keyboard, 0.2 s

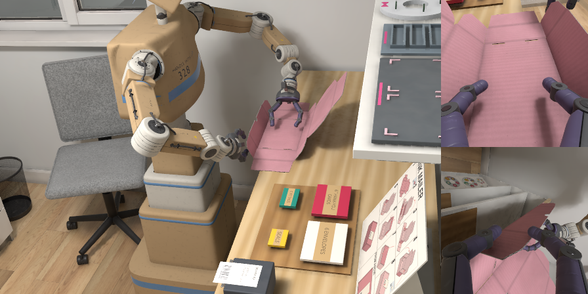R -30 1100 1779, 35 47 81, -7 -85 52, 35, tips 0 -26 146, 0 26 147. L 127 1106 1914, -22 55 -80, -95 5 29, 75, tips 0 47 146, 0 -45 147. Base. Camera 1140, -6 53 85, 99 11 0

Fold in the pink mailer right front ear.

R> s3 L> a1 f15 w3 q1 j2 x1
